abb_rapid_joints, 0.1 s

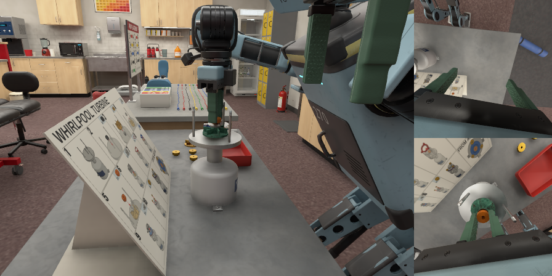R joints 134 6 -85 98 104 -95 -66, 409 53 216, -1 0 -100, -34 -94 0, 26. L joints 60 121 1 122 131 -100 28, 295 417 348, 0 0 -100, 0 100 0, 110. Torso joints 345. Base. Camera 408 682 375, 3 -95 -32, -100 -4 1
T_ROB_R: MoveAbsJ [133.8,5.5,-84.5,97.8,103.8,-94.6,-66.4], vmax, fine, tool0;
T_ROB_R: g_MoveTo 26.0;
T_ROB_L: MoveAbsJ [59.6,120.8,1.3,121.7,130.7,-100.4,28.0], vmax, fine, tool0;
T_ROB_L: g_MoveTo 110.0;
Set_torso [345.3];
Set_base [0.0,0.0,0.0];

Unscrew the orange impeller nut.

T_ROB_R: MoveAbsJ [132.0,5.5,-82.9,98.0,102.2,-96.0,-91.8], vmax, fine, tool0;
T_ROB_R: g_MoveTo 15.9;
T_ROB_L: MoveAbsJ [59.5,120.7,1.2,121.8,130.6,-100.2,28.1], vmax, fine, tool0;
Set_torso [346.3];
Set_base [-0.1,0.0,0.0];
